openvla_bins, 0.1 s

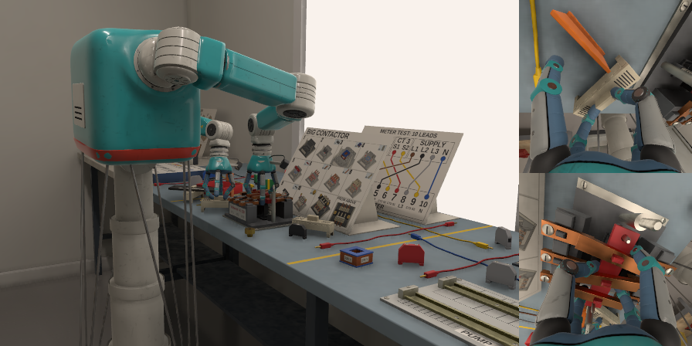R 5 70 1548, -1 99 15, -100 0 -9, 27, tips 0 -19 122, 46 0 129, 0 22 123, -49 0 128. L -132 75 1670, 0 99 -10, 100 0 -1, 25, tips 0 19 123, 76 0 122, 0 -20 122, -82 0 120. Base. Camera 381, 0 -99 -15

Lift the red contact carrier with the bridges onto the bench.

128 124 127 128 128 128 24 128 128 128 128 128 128 128 128 128 128 128 128 128 128 128 128 128 128 58 128 129 128 128 128 128 128 127 128 128 128 128 128 128 128
